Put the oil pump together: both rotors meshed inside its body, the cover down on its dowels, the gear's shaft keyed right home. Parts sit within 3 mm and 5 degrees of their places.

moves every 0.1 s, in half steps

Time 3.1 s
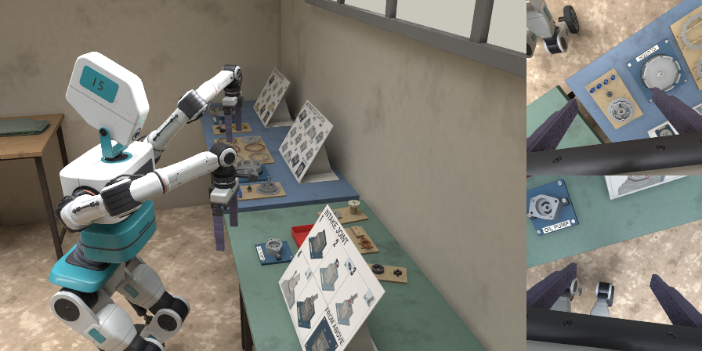C525 R469699567500600500476500403128e407644527 L467680736500600500524500597128e435625669

hold
R500496500 L500496500
R500486500e500486500 L500486500e500486500
R500470500e500470500 L500470500e500468500
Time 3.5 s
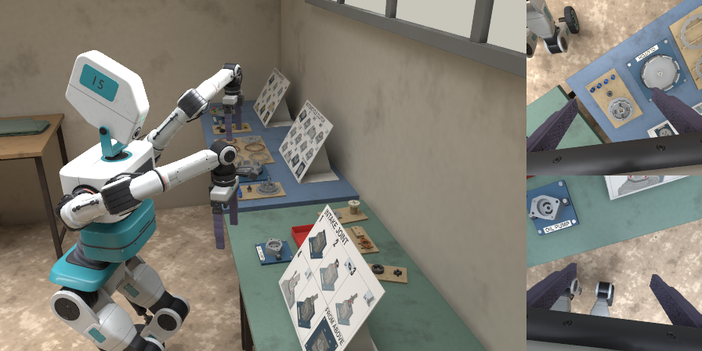C525 R469697567500600500477500403128e407642527 L467677736500600500523500597128e435624670

R500458500e500458500 L500458500e500458500
R500450500e500456502 L500450500e500456502
R500448500e500454502 L500448500e498456502
R500456500e500456500 L500456500e500458500
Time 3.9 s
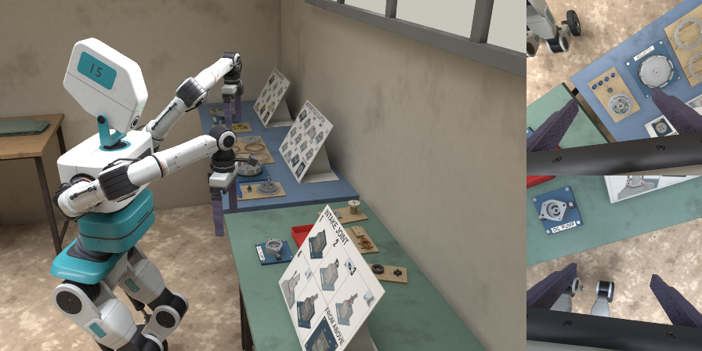C525 R469686567500600500476500403128e407633527 L467666736500600500523500597128e435614670

R500458500e500458500 L500460500e500458500
R500460500e500460500 L500460500e500460500
R500462500e500460500 L500462500e500460500
R500460500e500460500 L500460500e500460500
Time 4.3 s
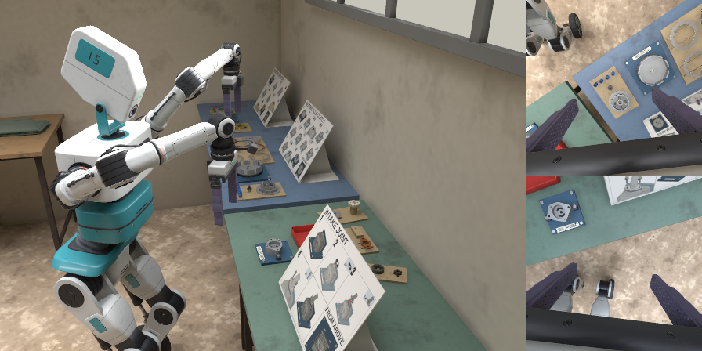C525 R469677567500600500476500403128e407623527 L467657736500600500523500597128e435605670

R500460500e500460500 L500460500e500460500
R500462500e500460500 L500462500e500460500
R500466500e500462498 L500466500e502462498
R500476500e500468496 L500476500e502466498
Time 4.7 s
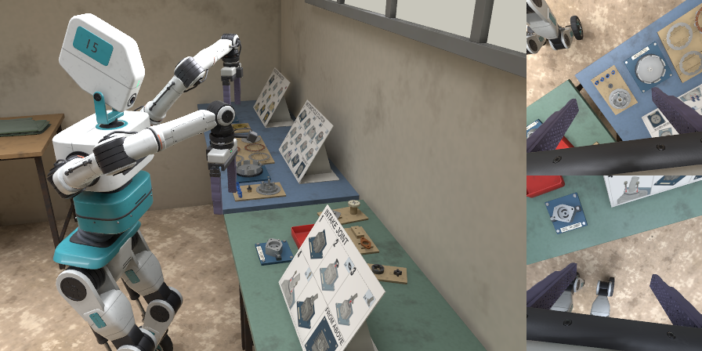C525 R469668567500600500477500403128e407615527 L466649737500600500523500597128e435596670

R500490500 L500490500e502482498
hold
hold
hold
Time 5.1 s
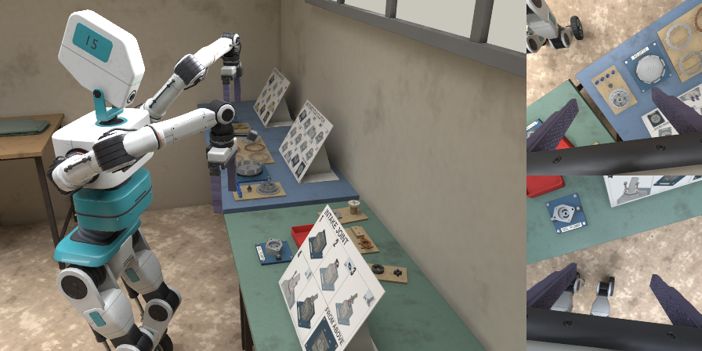C525 R469668567500600500476500403128e407613527 L467649736500600500524500597128e435594669

hold
B500500499
B497500491
B490500474
R498498496 L500498498 B484501457
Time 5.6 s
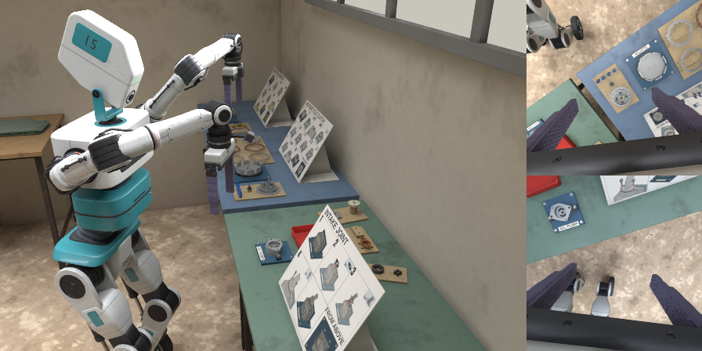C525 R466668564500600500473500404128e401612526 L469649733500600500527500596128e434594667

L498496496 B480501448
B480501447
B483501455
R500500502 B489500470
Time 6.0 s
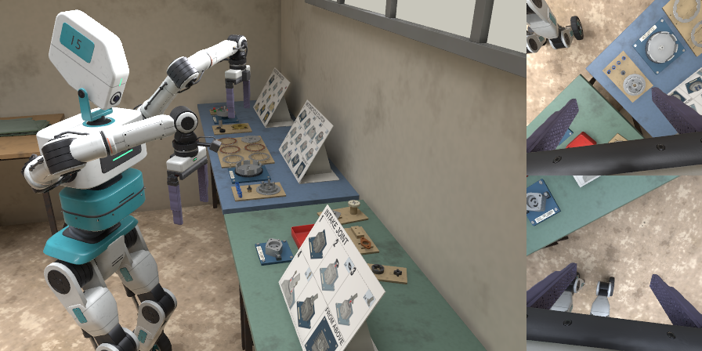C525 R445668550501600500458500409128e376612523 L474648717500600500541500591128e431594657

B497500487
R504500502 L500502502 B508500490
L502502502 B520500480
B532499464
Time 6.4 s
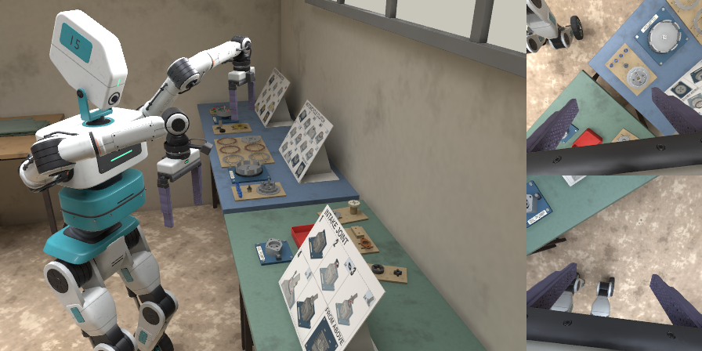C525 R442667545501600500454500411128e372612520 L480648710500600500546500589128e434594652

R501504494 L505500493 B543498451
R499504494 L503500494 B551497441
B557497434
B560496430
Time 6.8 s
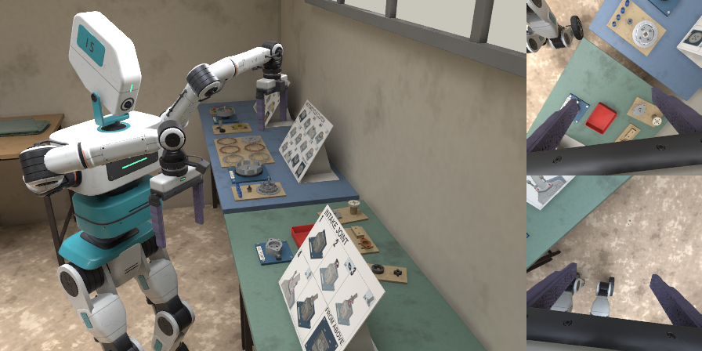C525 R443668518500600500439500421128e370613506 L510649674500600500561500579128e454594625

L500498498 B561496430
B558496432
B553497437
B546497446
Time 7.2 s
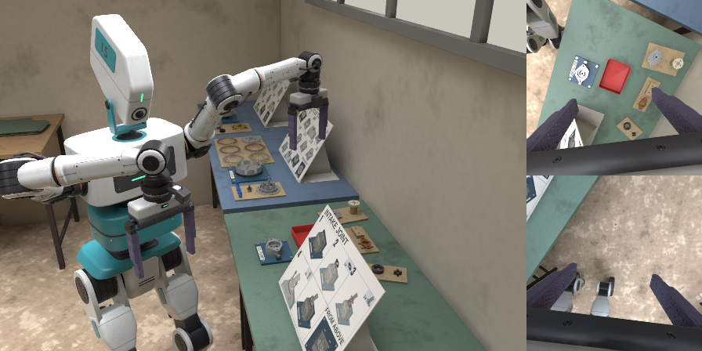C525 R439668486500600500424500435128e364613491 L536648624500600500576500565128e471594589

B537498457
L498500504 B526499470
B514500484
R501496506 L499498508
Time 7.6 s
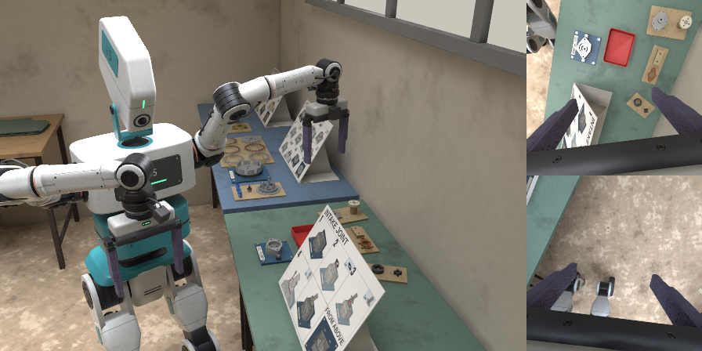C525 R434668472500600500418501443128e360613483 L545649599500600501582500557128e476594571

hold
hold
hold
hold
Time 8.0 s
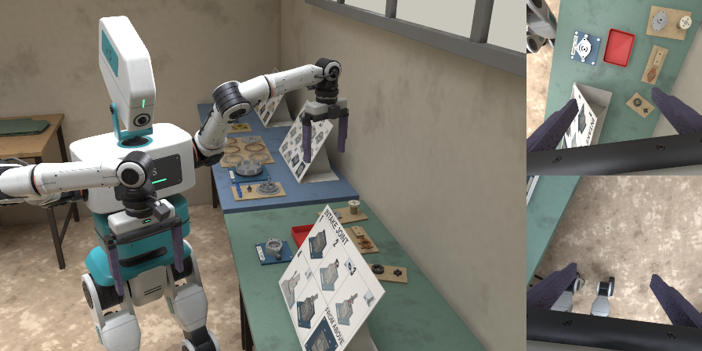C525 R434668473500600500418500443128e360612484 L544648601500600500582500557128e476594572

hold
hold
L511520495500516500495
L525542487500534500487
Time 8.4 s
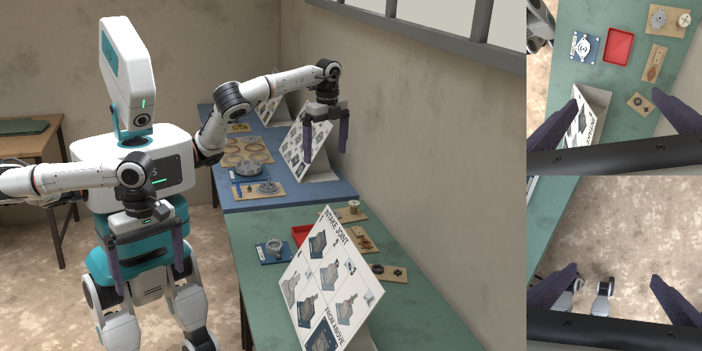C525 R434668473500600500418500443128e360612484 L545650600500600500585500553128e477594571

L538562482500550500500
L548576477500562500477
L551586472500570500500e537516506
L555592472500576498490e539518510
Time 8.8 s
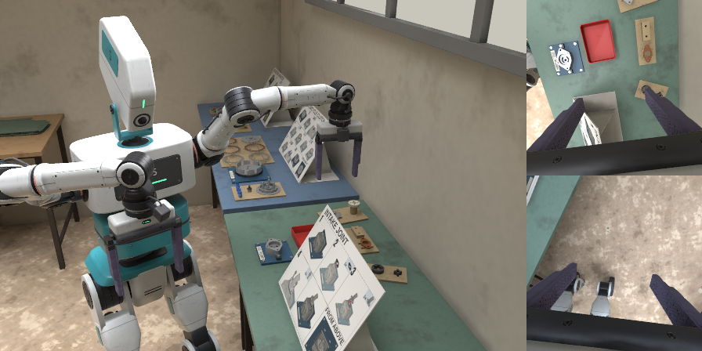C525 R434668472500600500418500443128e360612484 L555666595499600500599501510105e484598572

L555592472500578498500e545524509
L555592472500576498491e549530509
L557594471500576498500e554536512
L557594471500576498490
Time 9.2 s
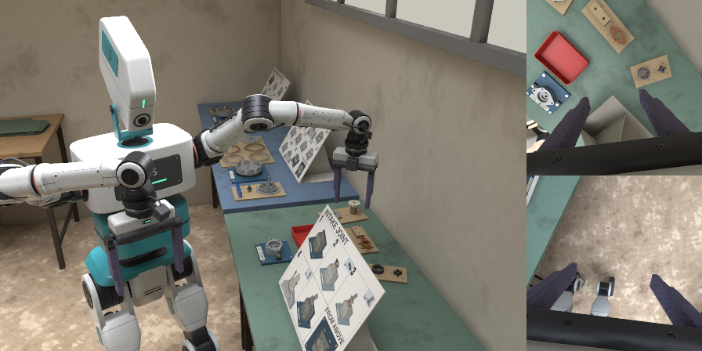C525 R434668472500600500418500443128e360613484 L567687589499600500588501452086e496605574

L557592471498576498500
L557592471498576498490
L557594471500578498500
L555592472500576498494
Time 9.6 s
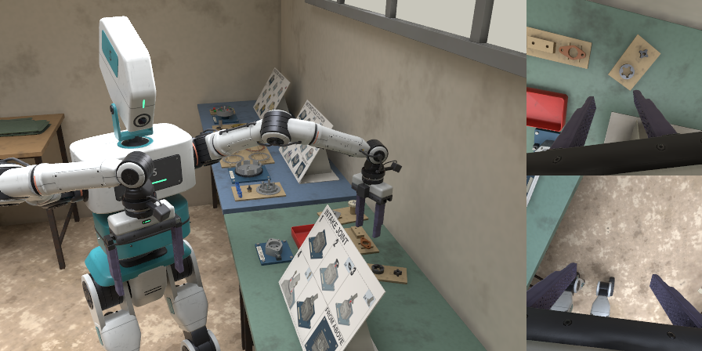C525 R434668472500600500418500443128e360613484 L580708582499600501546501411066e509618578

L548586477498564498500e542578515
L538578482498550498500e531580509
L523562489498530498500e516566500
L510544497e504538498
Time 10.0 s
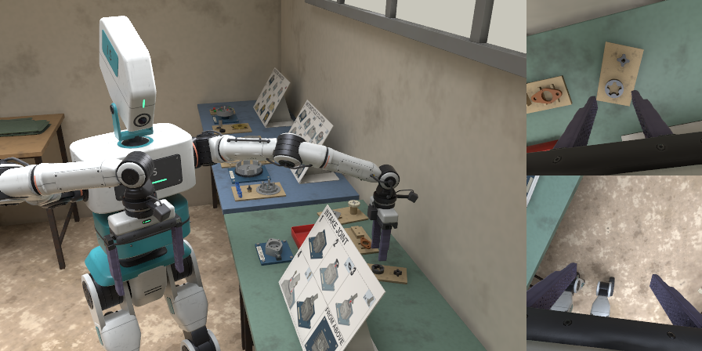C525 R434668473500600500418500443128e360612484 L587723578499600500511501401060e517636580

L502522498500502498500e498512496
L502506498500500498500
L500500500
hold
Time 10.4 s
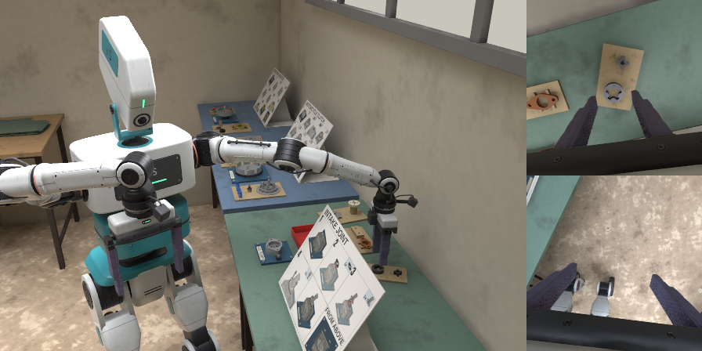C525 R434668472500600500418500443128e360612484 L588728578500600500509500400060e517637580

L500502500
L500522500
L498544502
L500546502
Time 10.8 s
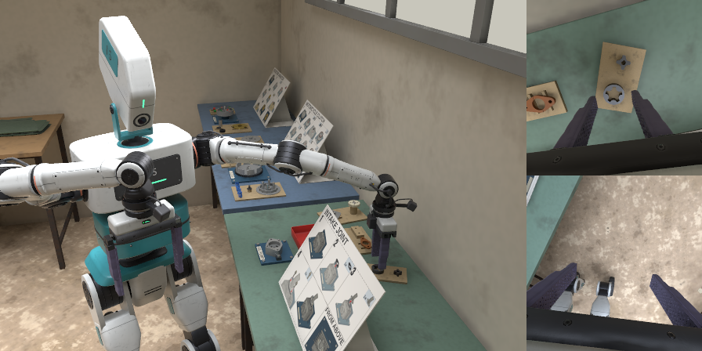C525 R434668472500600500418500443128e360612484 L588733578500600500509500400060e517640580

L502536500e498532496
L500520500
hold
hold
L500500500500500500460
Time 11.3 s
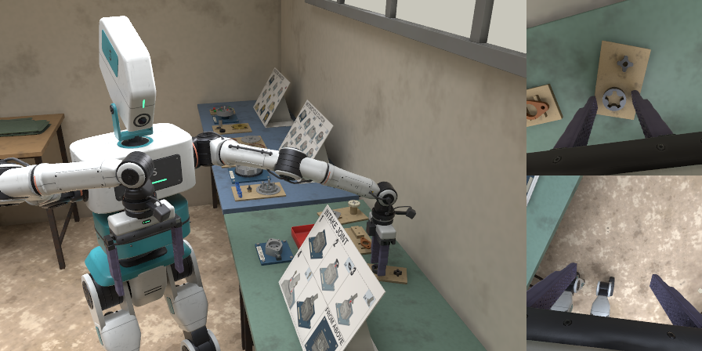C525 R434668472500600500418500443128e360612484 L588738578500600500509500400060e517645580

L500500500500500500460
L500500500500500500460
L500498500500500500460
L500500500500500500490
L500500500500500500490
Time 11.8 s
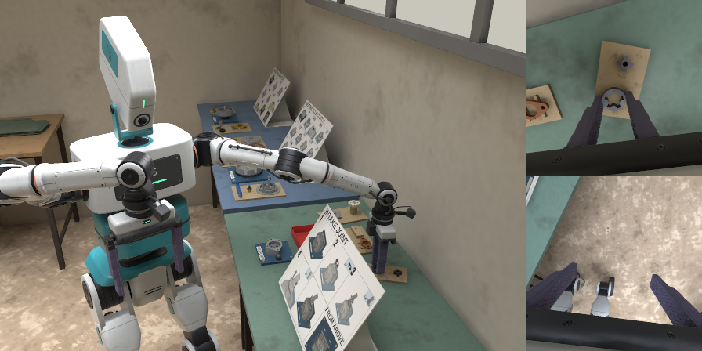C525 R434668472500600500418500443128e360612484 L588738578500600500509500400039e517645580

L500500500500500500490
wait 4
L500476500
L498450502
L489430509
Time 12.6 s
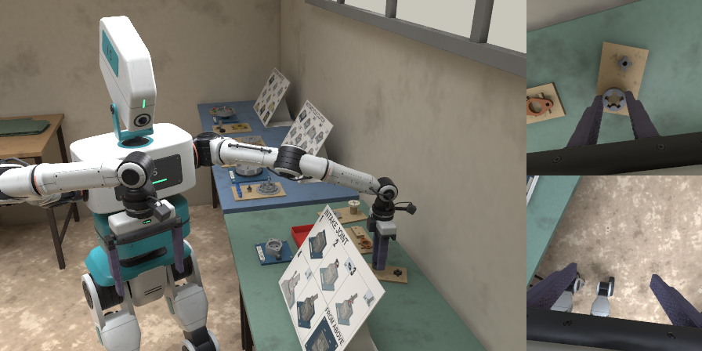C525 R434668472500600500418500443128e360612484 L588734579500600500509500400039e517641579

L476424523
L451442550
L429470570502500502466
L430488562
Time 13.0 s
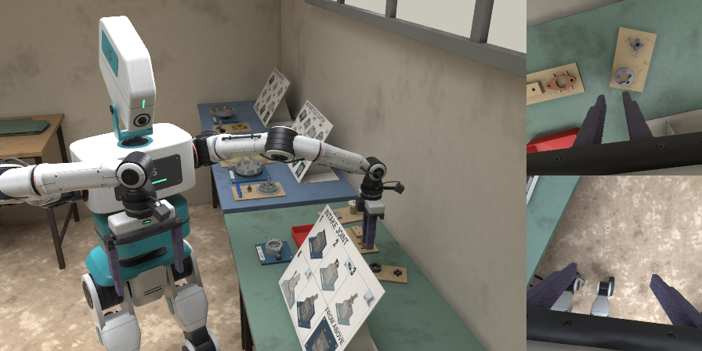C525 R434668472500600500418500443128e360612484 L578720589500600500509500400029e509625575

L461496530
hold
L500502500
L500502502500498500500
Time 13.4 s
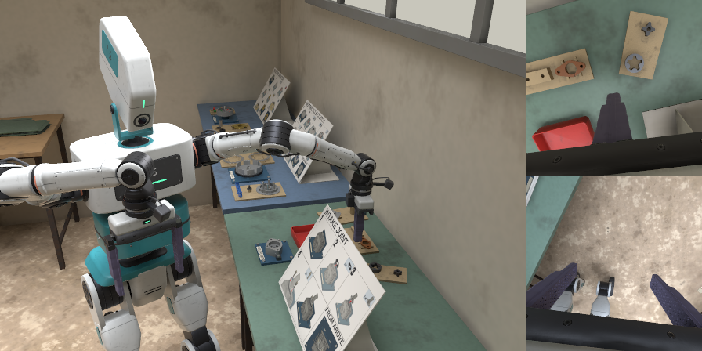C525 R434668472500600500418500443128e360612484 L573720592500600500509500400000e507622573

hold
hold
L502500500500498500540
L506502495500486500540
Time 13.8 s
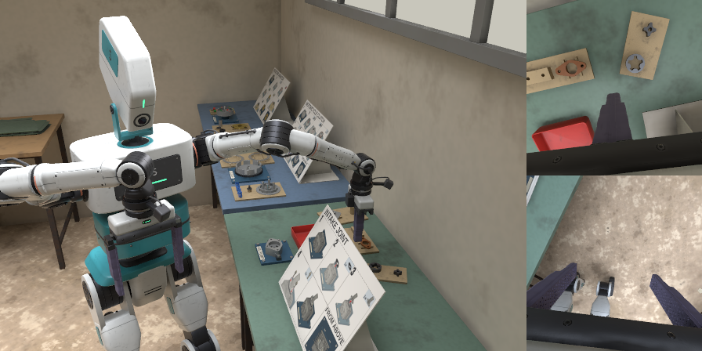C525 R434668472500600500418500443128e360612484 L573720593500600500510500401000e507622574

L511502489500470500540
L518502482500454500540
L524504477500442500530
L527504475500434500500
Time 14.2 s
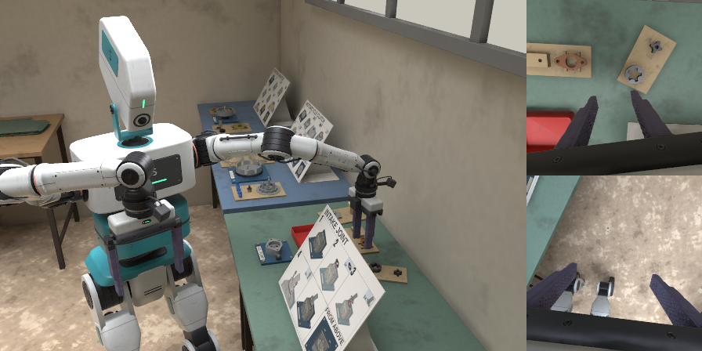C525 R434668472500600500418500443128e360612484 L577720589500600500542500409060e508626572

L529504475500428500500
L531504472500426500500
L529506475500428500500
L526514477498436500500
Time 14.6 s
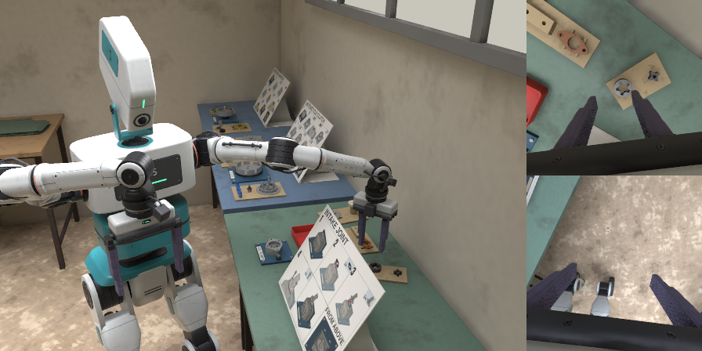C525 R434668472500600500418500443128e360612484 L583721583500600501583500445060e511635573

L520522482498448500500
L513530489500470500500
L506530495500488498500
L502518500
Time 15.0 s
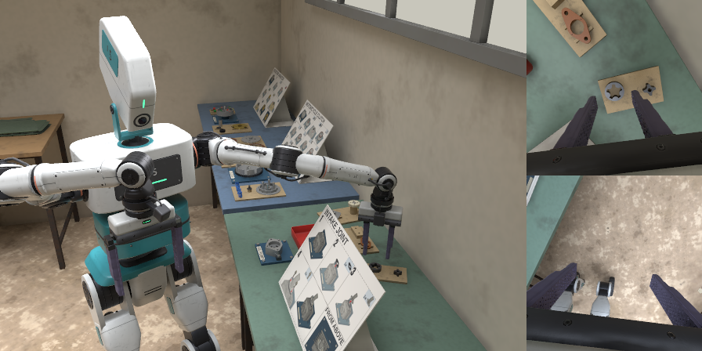C525 R434668472500600500418500443128e360612484 L586727580500600500595500468060e514641575

L500506500
hold
hold
L500522500500496500500
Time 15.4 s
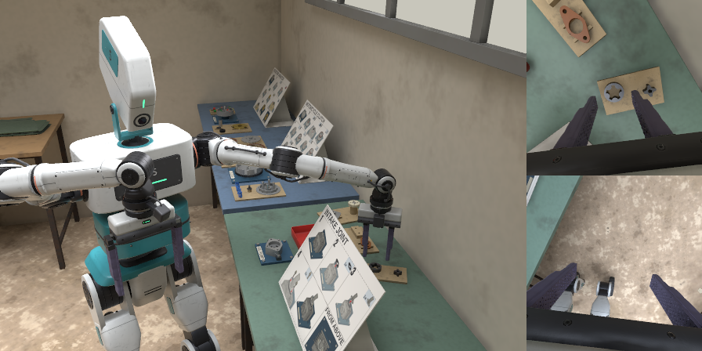C525 R434668472500600500418500443128e360612484 L586728580500600500595500469060e514641575

L500544500500490500500
L500548500
L500538500500498500500
L500520500
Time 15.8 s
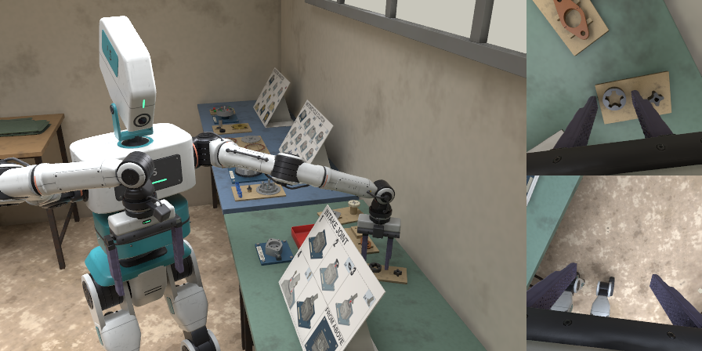C525 R434668472500600500418500443128e360612484 L586738581500600500596500473060e515647576

hold
hold
L500500500500500500460
L500500500500500500460
L500500500500500500460
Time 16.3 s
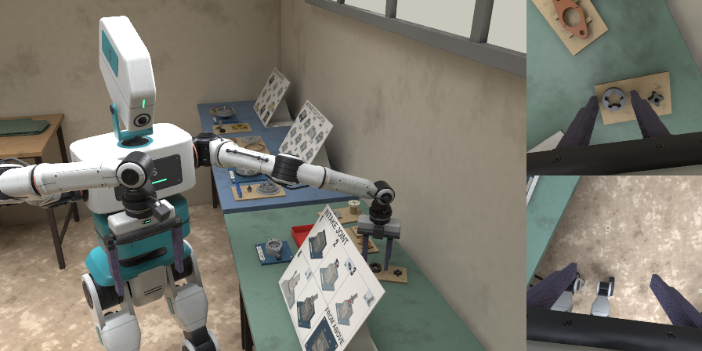C525 R434668472500600500418500443128e360612484 L586738580500600500596500473056e515647576

L500500500500500500460
L500500500500500500460
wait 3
L500476500
L498448502
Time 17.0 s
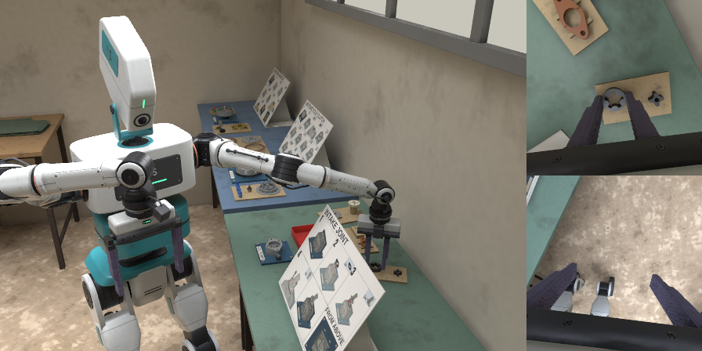C525 R434668472500600500418500443128e360612484 L586737581500600500596500473040e515646576

L485426512
L467422528e476428481
L441442551500502502500
L417470566500508502500
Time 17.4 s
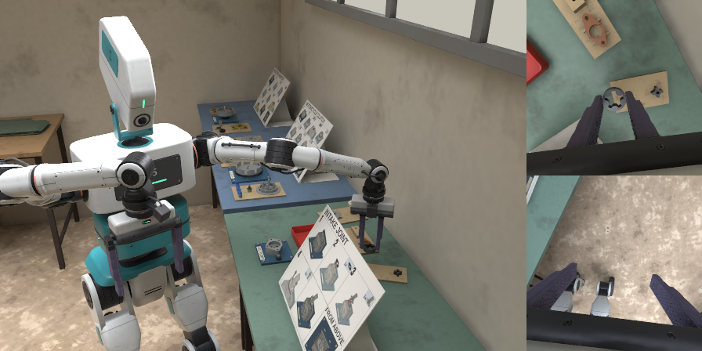C525 R434668472500600500418500443128e360613484 L581722585501600499596499473040e509632571

L398488558502522502500
L388494541502538502500
L388496521502550502500
L396496506502556502500
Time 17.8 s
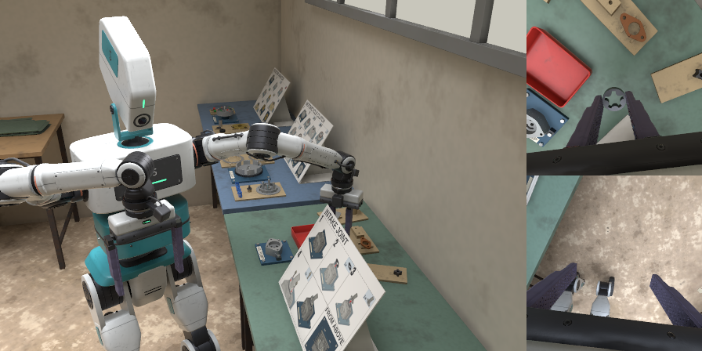C525 R434668472500600500418500443128e361613484 L559719596501600499588499453040e496619564

L421498497502548502500e452462487
L447500496500534502500
L473500497500518502500
L492500499
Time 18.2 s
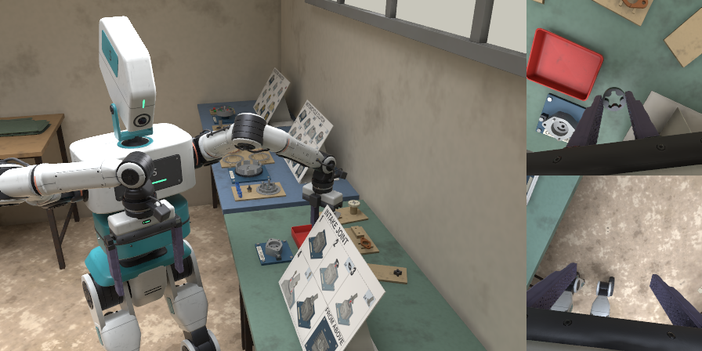C525 R434668473500600500418500443128e361613484 L543718596501600500569500428040e488613562

L498500500500500502500
L500500500
B500500501
B497500511
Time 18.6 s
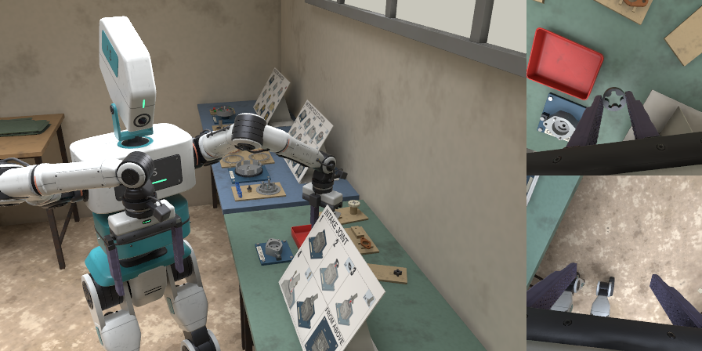C525 R434668472500600500418500443128e361613484 L543718596500600500569500428040e488613562

B493500528
R502498504 L500500504 B489500544
B487499553
L500500502 B486499552
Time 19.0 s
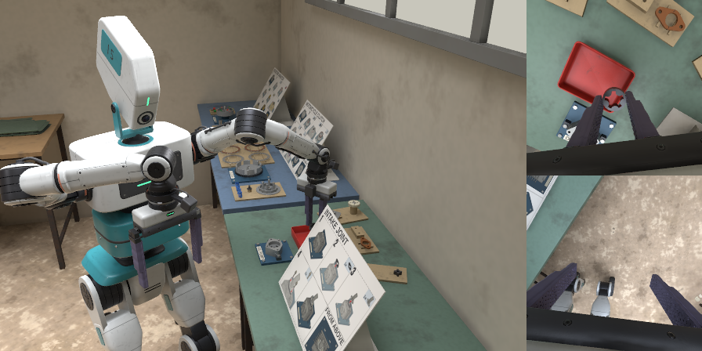C525 R444668480500600500424500435128e372612484 L540718614500600500576500435040e489613577

B489500543
B493500527
hold
R498502496 L502500496
